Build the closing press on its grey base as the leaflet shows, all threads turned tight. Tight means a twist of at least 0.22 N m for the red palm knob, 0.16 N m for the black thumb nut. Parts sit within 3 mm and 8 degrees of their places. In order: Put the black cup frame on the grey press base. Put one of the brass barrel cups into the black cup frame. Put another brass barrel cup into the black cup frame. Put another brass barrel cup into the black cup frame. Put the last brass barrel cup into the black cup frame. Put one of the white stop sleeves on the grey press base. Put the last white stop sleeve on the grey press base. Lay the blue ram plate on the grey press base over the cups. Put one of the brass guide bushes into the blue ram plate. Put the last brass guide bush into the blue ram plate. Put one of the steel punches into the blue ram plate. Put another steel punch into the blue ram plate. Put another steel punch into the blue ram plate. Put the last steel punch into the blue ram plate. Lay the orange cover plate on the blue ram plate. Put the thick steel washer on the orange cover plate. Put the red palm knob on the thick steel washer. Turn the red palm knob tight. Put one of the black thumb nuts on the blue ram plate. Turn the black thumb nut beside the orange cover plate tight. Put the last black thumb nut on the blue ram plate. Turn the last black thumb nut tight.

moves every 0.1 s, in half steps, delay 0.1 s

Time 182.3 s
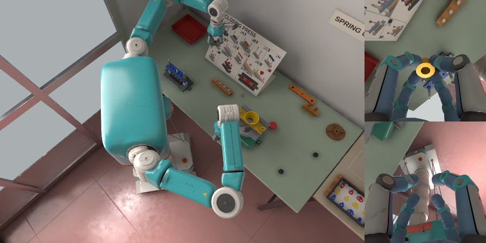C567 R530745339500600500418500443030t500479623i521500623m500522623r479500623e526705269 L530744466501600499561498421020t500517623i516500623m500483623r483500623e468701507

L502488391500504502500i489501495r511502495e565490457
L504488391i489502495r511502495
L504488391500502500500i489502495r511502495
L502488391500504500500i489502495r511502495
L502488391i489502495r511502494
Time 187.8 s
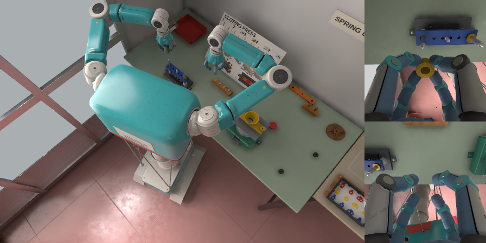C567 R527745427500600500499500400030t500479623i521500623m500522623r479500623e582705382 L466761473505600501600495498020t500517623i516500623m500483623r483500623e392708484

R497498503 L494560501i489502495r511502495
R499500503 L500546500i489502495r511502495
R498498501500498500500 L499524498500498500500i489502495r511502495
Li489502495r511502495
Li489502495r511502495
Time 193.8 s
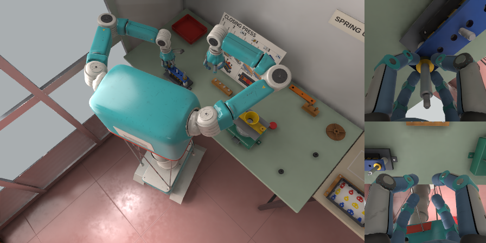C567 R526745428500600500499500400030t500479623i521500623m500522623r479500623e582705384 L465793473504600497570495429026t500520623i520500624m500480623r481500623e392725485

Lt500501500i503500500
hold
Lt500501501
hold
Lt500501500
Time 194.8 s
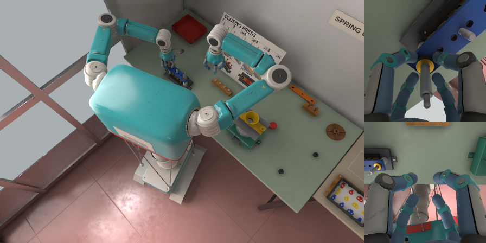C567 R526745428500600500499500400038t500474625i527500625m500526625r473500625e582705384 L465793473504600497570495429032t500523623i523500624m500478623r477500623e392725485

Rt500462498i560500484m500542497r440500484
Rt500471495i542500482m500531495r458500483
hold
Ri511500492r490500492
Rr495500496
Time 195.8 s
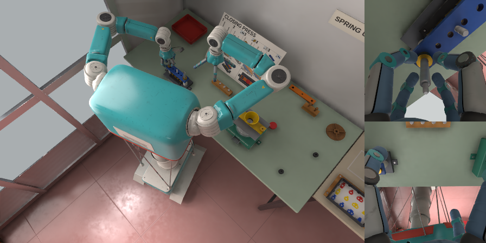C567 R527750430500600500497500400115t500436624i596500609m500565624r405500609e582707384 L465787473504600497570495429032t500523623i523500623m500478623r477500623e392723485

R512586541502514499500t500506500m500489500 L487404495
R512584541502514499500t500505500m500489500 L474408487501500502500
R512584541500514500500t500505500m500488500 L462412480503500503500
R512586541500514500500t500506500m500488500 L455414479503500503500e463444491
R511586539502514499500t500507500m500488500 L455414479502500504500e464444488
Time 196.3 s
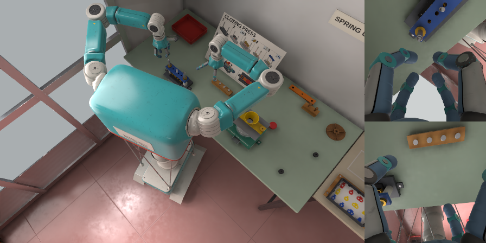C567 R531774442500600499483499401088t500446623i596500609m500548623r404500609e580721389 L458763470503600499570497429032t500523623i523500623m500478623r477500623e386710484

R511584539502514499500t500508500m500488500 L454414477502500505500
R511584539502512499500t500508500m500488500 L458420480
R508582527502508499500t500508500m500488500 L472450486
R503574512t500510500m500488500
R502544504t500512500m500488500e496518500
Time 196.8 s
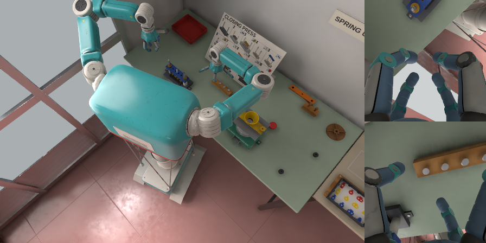C567 R533798451500600500474500404059t500458623i596500609m500531623r404500609e576734393 L448745466501600500570500429032t500523623i523500623m500478623r477500623e378698481

R500514500t500512500m500494500 L502498499
R497498499500502500500t500512500m500494500
R499496498t500512500
Rt500503499i499500501m500492498r500500499
Rt500503500i501500500m500499500r499500499
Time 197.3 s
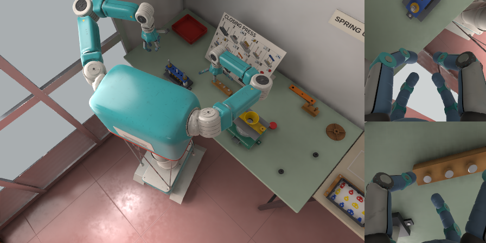C567 R533802451500600500473500404031t500476623i596500609m500521624r404500609e575736393 L449745466500600500570500429032t500523623i523500623m500478623r477500623e378698481

Rt500503500
R501504497r497500497
R505516496
R505526496r498500498
R503528497r497500498
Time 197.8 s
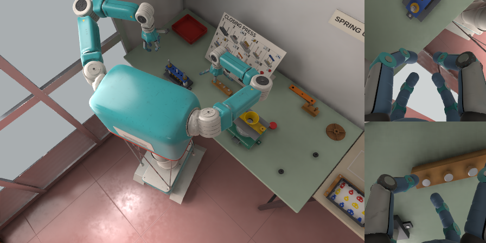C567 R534804451500600500473500404027t500480623i595500610m500520623r405500610e575737393 L449745466500600500570500429032t500523623i523500623m500478623r477500623e378698481

R499520498
R499508498r498500498
R499500498
hold
hold
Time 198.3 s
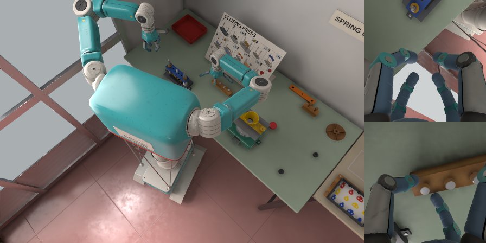C567 R534808450500600500473500404027t500480623i595500610m500520623r403500608e574740392 L449745466500600500570500429032t500523623i523500623m500478623r477500623e378698481

hold
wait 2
R499498498
hold
hold
Rt500505500m500494500
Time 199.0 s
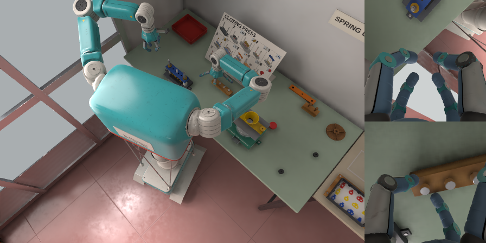C567 R534808450500600500473500404027t500480623i595500610m500520623r403500608e574740392 L449745466500600500570500429032t500523623i523500623m500478623r477500623e378698481

hold
Rt500505500m500494500
Rt500505500m500494499
Rt500505500m500494499
Rt500505500m500494500
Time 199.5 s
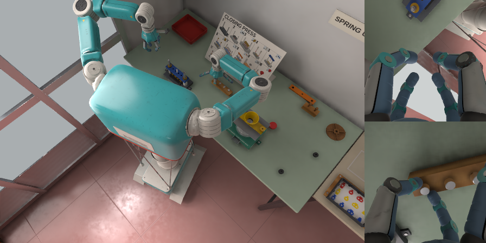C567 R534808450500600500473500404013t500487623i595500610m500513623r403500608e574740392 L449745466500600500570500429032t500523623i523500623m500478623r477500623e378698481

Rt500502500m500498500
Rt500505497i500500499m500492496r502500502
Rt500510494i498500502m500485490r505500504
Rt500514491i495500504m500480486
R499492498t500513492i495500504m500482488r505500504
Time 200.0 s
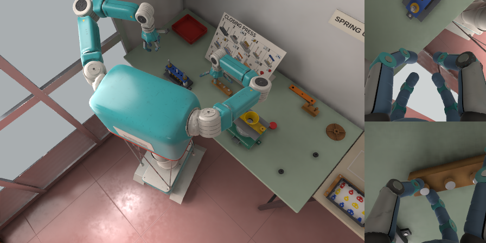C567 R534808450500600500473500404008t500489623i593500612m500510623r406500611e574740392 L449745466500600500570500429032t500523623i523500623m500478623r477500623e378698481

R499482498t500510495i494500504m500487493r505500504
R499466498t500506497i495500504m500492496r505500504
R499450498i495500503r506500504
R499452498i496500503r506500504
R499474498r506500504
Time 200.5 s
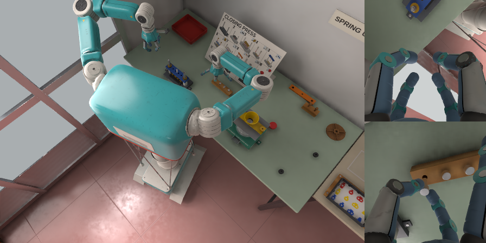C567 R534801450500600500473500404008t500489623i585500617m500511623r414500616e575737392 L449745466500600500570500429032t500523623i523500623m500478623r477500623e378698481

R499492498i498500501r506500503
Ri501500499r504500502
hold
R485478500i499500500r503500501 L506494517
R459442506502504499500 L518490553
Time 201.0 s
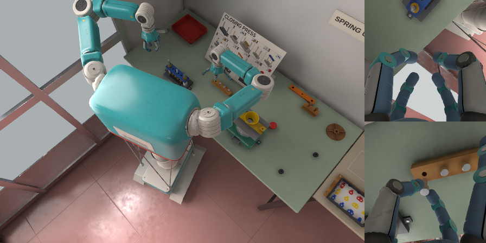C567 R534799450500600500473500404008t500489623i584500618m500511623r420500620e576735392 L449745466500600500570500428032t500523623i523500623m500478623r477500623e378698481

R431424514502506499500i496500502 L528488580
R415434517500506500500i496500502 L529488588
R406448516500506500500 L531486587503500501500
R402456516502506499500 L529486588
R397458516503506501500 L531486587
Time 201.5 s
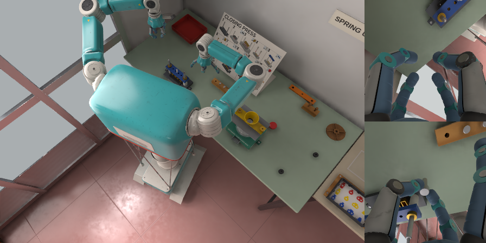C567 R514783454501600501468501405008t500489623i579500620m500511623r423500621e567729402 L457742488500600500570500429032t500523623i523500623m500478623r477500623e384699482

R396460517501506502500 L528486586
R396460519500506500500e418472553 L524488566
R396460519502506499500 L510492531
R399466515502506499500
R407478514502506499500
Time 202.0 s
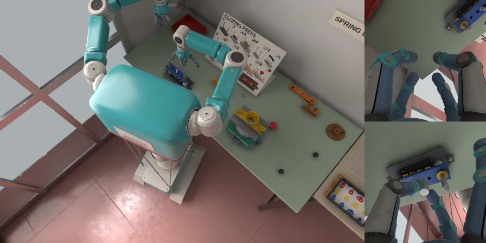C567 R486773460501600502463502407008t500489623i579500620m500511623r423500621e547723416 L462740504500600500570500428032t500523623i523500623m500478623r477500623e394700483

R432508511501506502500
R466550507501502502500
R490574502
R498574501
R500550500
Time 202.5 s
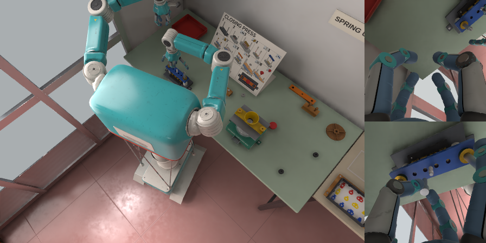C567 R474783462501600502460502408008t500489623i579500620m500511623r423500621e534727421 L462740504500600500570500429032t500523623i523500623m500478623r477500623e394700483

R499522498
hold
hold
hold
R502502499
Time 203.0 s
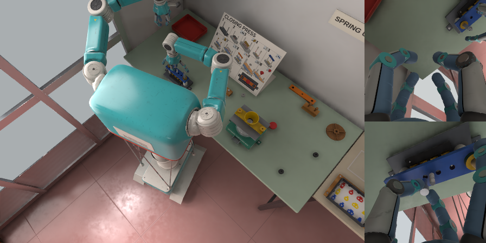C567 R474788462501600502460502408008t500489623i579500620m500511623r423500621e533731420 L462740504500600500570500429032t500523623i523500623m500478623r477500623e394700483

R502506499
R501504497
hold
hold
hold
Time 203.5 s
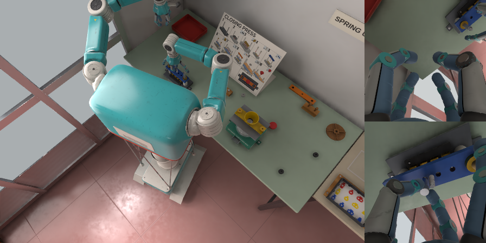C567 R475789462501600502460502408008t500489623i579500620m500511623r423500621e534732420 L462740504500600500570500429032t500523623i523500623m500478623r477500623e394700483

R499498498497500499500
R499500498
R499504498
R499506498
hold
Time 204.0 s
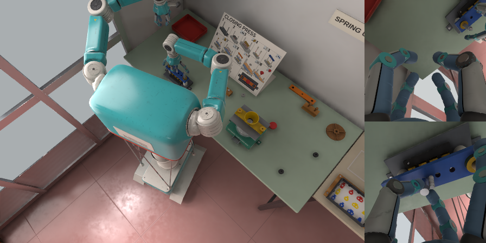C567 R475790462501600501460501408008t500489623i579500620m500511623r423500621e533732420 L462740504500600500570500429032t500523623i523500623m500478623r477500623e394700483

hold
R499498498
hold
hold
R499506498
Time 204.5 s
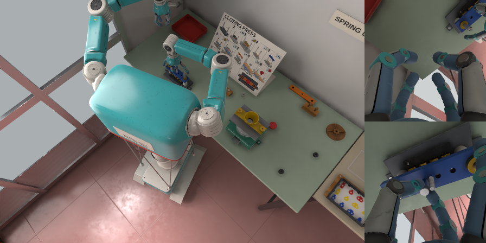C567 R474791462501600501460501408008t500489623i579500620m500511623r423500621e533732420 L462740504500600500570500429032t500523623i523500623m500478623r477500623e394700483

R499514498
R500516500501500502500
R500514500t500505498i499500500m500493497
R499508498t500502499m500498499
Rt500499500i501500500m500501500
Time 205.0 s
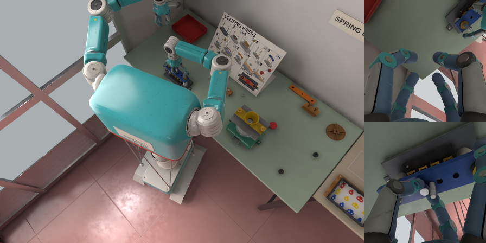C567 R475795462500600501460501408009t500489623i578500621m500511623r423500621e533735420 L462740504500600500570500429032t500523623i523500623m500478623r477500623e394700483

R499498498t500498500i501500500m500502500
Rt500497500m500503500
Rt500496500m500504500
Rt500495500i508500495m500506500r491500495
Ri511500493r489500494
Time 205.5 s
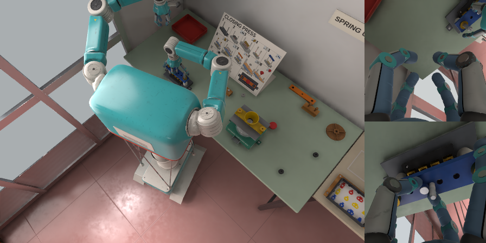C567 R475795462500600501460501408017t500484623i579500620m500514623r423500621e533735420 L462740504500600500570500429032t500523623i523500623m500478623r477500623e394700483

Ri511500493r486500491
Ri510500493r489500492
R499492498i508500494
R499470498r495500497
R499450498
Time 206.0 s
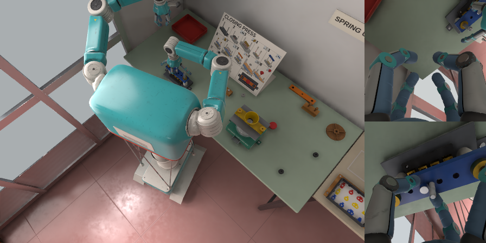C567 R475793462500600501460501408024t500481623i595500610m500518623r406500610e533734420 L462740504500600500570500429032t500523623i523500623m500478623r477500623e394700483

R499460498r498500498
Rr499500499
R499496498
hold
R499490498
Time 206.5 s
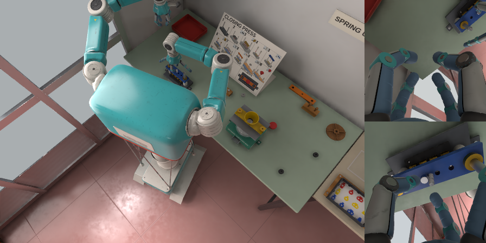C567 R475788462500600501460501408024t500481623i596500609m500518623r404500608e534731420 L462740504500600500570500429032t500523623i523500623m500478623r477500623e394700483

R501454497
R508420494t500498500m500502500
R537430485500498500500e541460492
R570464475500496500500e568478480
R593490468500496500500
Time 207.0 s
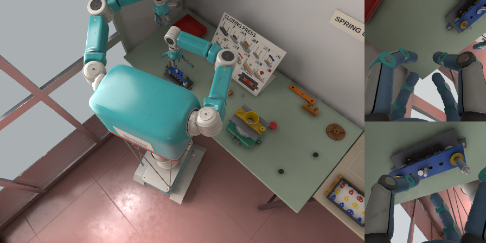C567 R480776460500600502461502408027t500480623i596500609m500520623r404500608e538725420 L462740504500600500570500429032t500523623i523500623m500478623r477500623e394700483

R601500465500496500500
R602502464500494500500
R602502464497494499500
R604502463497496499500
R604502463499496498500
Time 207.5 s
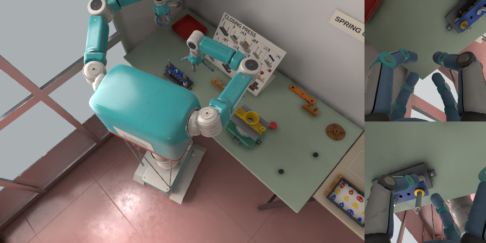C567 R507776451500600501465501406027t500479623i596500609m500520623r404500608e562725407 L462740504500600500570500429032t500523623i523500623m500478623r477500623e394700483

R602504464500494500500
R601508465500494500500
R592522467498494501500
R583538471497494499500
R574558475499496498500
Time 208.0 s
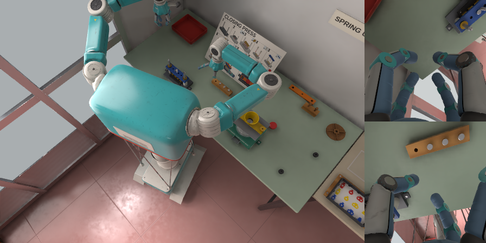C567 R534780442499600500470500405028t500479623i596500609m500520623r404500608e580726388 L462740504500600500570500429032t500523623i523500623m500478623r477500623e394700483

R561574479500496500500e521526455
R542584485e512532468
R523582492
R507552497
R501516497
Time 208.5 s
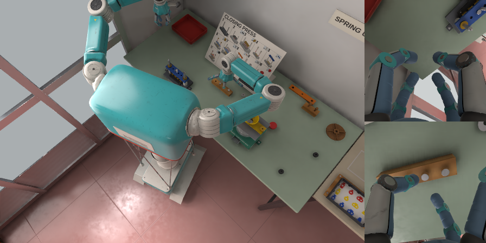C567 R546801438500600500473500404028t500479623i596500609m500520623r404500608e585734378 L462740504500600500570500429032t500523623i523500623m500478623r477500623e394700483

hold
hold
R497510499
R497522499
R499528498
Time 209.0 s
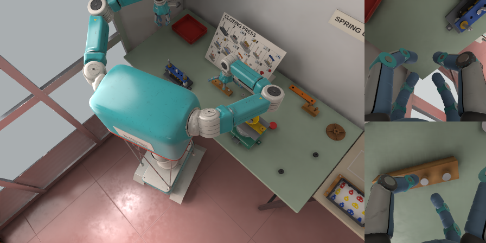C567 R546804438500600500473500404028t500479623i596500609m500520623r404500608e584736378 L462740504500600500570500429032t500523623i523500623m500478623r477500623e394700483

R499526498
R498514496
R499502498
hold
hold
R498498501
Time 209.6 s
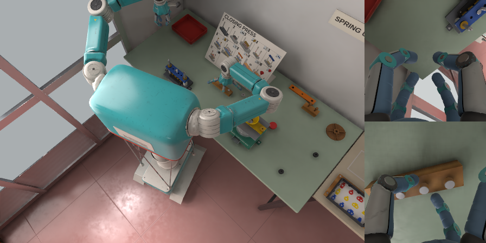C567 R546808438500600500473500404028t500479623i596500609m500520623r404500608e584739378 L462740504500600500570500429032t500523623i523500623m500478623r477500623e394700483

Rt500505500m500496500
Rt500506500m500495500
R500496500t500506500m500495500
Rt500506500m500495500
Rt500506500m500495500
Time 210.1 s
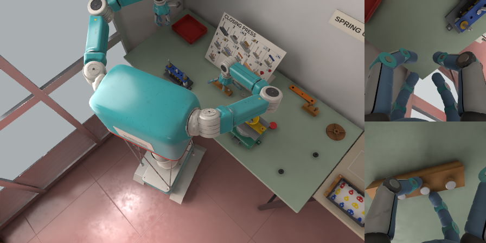C567 R546808438500600500473500404017t500485624i596500609m500516623r404500608e583739378 L462740504500600500570500429032t500523623i523500623m500478623r477500623e394700483

Rt500506500m500495500
Rt500506500m500494500
Rt500504498m500495498
Rt500508495i499500501m500488493r503500503
Rt500513491i496500503m500481488r505500504
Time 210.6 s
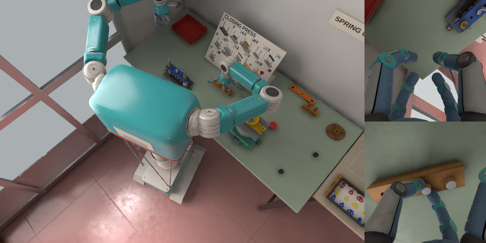C567 R546808438500600500473500404009t500490624i596500609m500512624r404500608e583739378 L462740504500600500570500429032t500523623i523500623m500478623r477500623e394700483

Rt500514491i493500505m500480487r505500504
R499488498t500512492m500484490r505500504
R501476497t500507496i495500504m500490495r505500504
R499456498t500506497i494500504m500492496r505500504
R498446496r506500504
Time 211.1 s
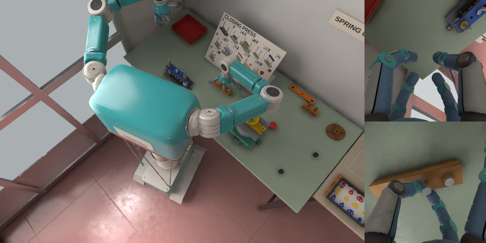C567 R546805438500600500473500404008t500490623i588500615m500511623r411500614e584738378 L462740504500600500570500429032t500523623i523500623m500478623r477500623e394700483

R499462498i494500504r506500504
Ri494500503
R499496498i495500503r504500502
hold
R494494501i497500501r502500501
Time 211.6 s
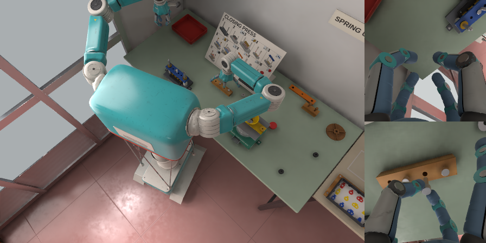C567 R546799438500600500473500404008t500490623i580500620m500512623r418500619e585734378 L462740504500600500570500429032t500523623i523500623m500478623r477500623e394700483

R461480511r503500501
R424464521499504498500
R406456525499506498500
R404454526499506498500
R406454525500506500500
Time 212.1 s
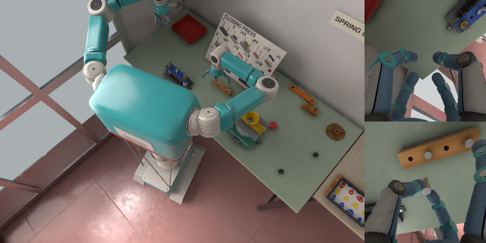C567 R530792443501600500470500405008t500490623i577500621m500512623r422500620e579733387 L462740504500600500570500429032t500523623i523500623m500478623r477500623e394700483

R407456527500506500500
R405456528498504501500
R406456525497504499500
R406456525499506498500
R406456525500506500500
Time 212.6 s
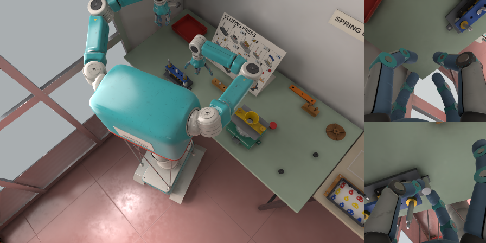C567 R505781450501600498465499406008t500490623i577500621m500512623r422500620e563730406 L462740504500600500570500429032t500523623i523500623m500478623r477500623e394700483

R406456525500506500500e420468552
R408458524e417468545 Le501492497
R416470523500504500500
R430490519500504500500
R459532512
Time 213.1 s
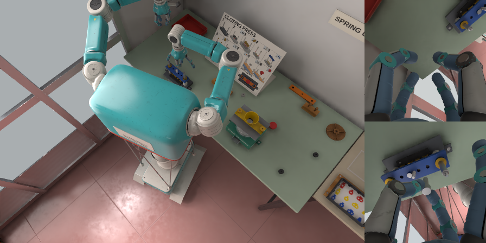C567 R481772457502600498461498408008t500490623i577500621m500512623r422500620e542723418 L462740504500600500570500429032t500523623i523500623m500478623r477500623e394699482

R485566505
R499574498
R501560497
R501534497
hold
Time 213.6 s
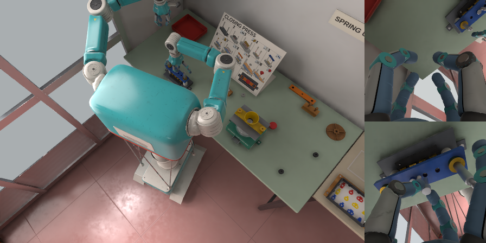C567 R478787459502600498460498408008t500490623i577500621m500512623r422500620e537731419 L462740504500600500570500429032t500523623i523500623m500478623r477500623e393699482

hold
R499496498500502500500
hold
hold
R499502498
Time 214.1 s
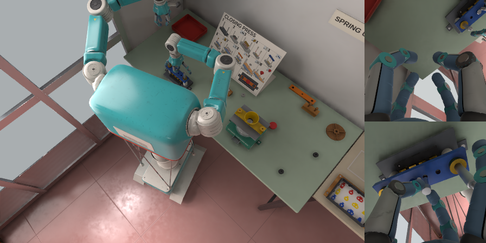C567 R478788459502600498460498409008t500490623i577500621m500512623r422500620e537732419 L462740504500600500570500429032t500523623i523500623m500478623r477500623e393699482

R497508499
hold
hold
hold
R499500498499500498500
R499504498
